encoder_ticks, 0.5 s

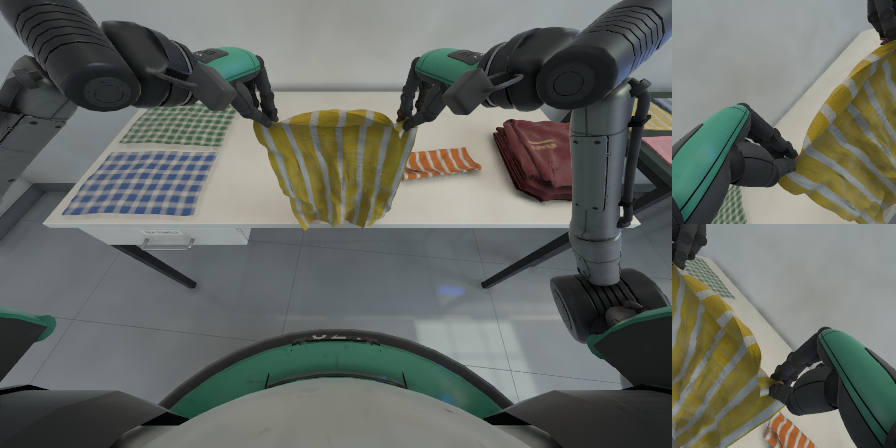R joints 31 33 -13 138 40 -88 20, 444 -119 1151, 33 16 -93, 83 41 37, 0, tips 18 38 125, 23 50 126, 7 49 126, -12 47 121, -28 49 109. L joints 47 57 -32 138 49 -72 39, 445 114 1152, 33 -16 -93, -84 40 -37, 0, tips 15 -42 125, 22 -51 126, 5 -51 125, -13 -47 121, -27 -49 110. Torso joints 326. Base. Head 0 54. Camera 93 0 1369, 54 0 -84, 0 -100 0
2401,2427,1899,3622,2505,1048,2273,0,18,38,125,23,50,126,7,49,126,-12,47,121,-28,49,109,2578,2695,1688,3617,2606,1231,2486,0,15,-42,125,22,-51,126,5,-51,125,-13,-47,121,-27,-49,110,326,0,0,2048,2048,2666

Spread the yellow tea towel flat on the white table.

2312,2448,1880,3623,2474,1089,2259,0,20,74,106,18,29,115,5,38,119,-12,48,121,-28,50,109,2518,2714,1641,3618,2560,1260,2491,0,20,-78,105,18,-28,115,5,-41,120,-13,-48,122,-27,-49,110,327,0,0,2048,2048,2665
